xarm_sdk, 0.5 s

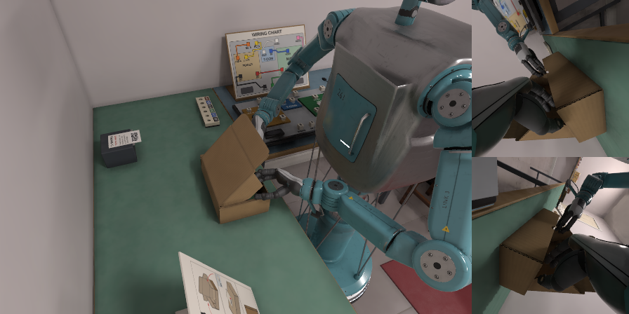R 421 -145 93, 94 15 -31, -12 99 12, 27, tips 16 26 125, 21 67 125, 5 68 125. L 405 57 91, 96 -1 -26, -2 99 -14, 28, tips 15 -24 125, 21 -67 126, 4 -67 125. Base. Camera 600 581 728, -18 -72 -67, -97 23 1
right.set_servo_cartesian([421.3, -144.9, 92.9, 159.2, 70.7, 167.5])
right.set_gripper_position(235)
right.move_thumb(15.6, 25.7, 124.6)
right.move_index(21.1, 67.1, 125.5)
right.move_middle(4.7, 67.6, 125.4)
left.set_servo_cartesian([405.2, 57.1, 91.0, -152.1, 72.6, -151.9])
left.set_gripper_position(245)
left.move_thumb(15.1, -24.3, 124.5)
left.move_index(21.5, -67.3, 125.6)
left.move_middle(4.0, -66.6, 125.2)
base.move(0.0, 0.0, 0.0)

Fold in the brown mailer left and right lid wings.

right.set_servo_cartesian([406.1, -150.6, 105.7, 164.4, 68.9, 173.0])
right.set_gripper_position(233)
right.move_thumb(15.5, 26.4, 124.6)
right.move_index(21.3, 67.4, 125.9)
right.move_middle(3.7, 67.6, 125.4)
left.set_servo_cartesian([389.0, 59.5, 106.3, -164.1, 69.1, -164.1])
left.set_gripper_position(232)
left.move_thumb(14.7, -26.3, 124.2)
left.move_index(21.7, -66.7, 125.3)
left.move_middle(3.9, -66.7, 125.3)
base.move(-0.1, 0.0, 0.0)
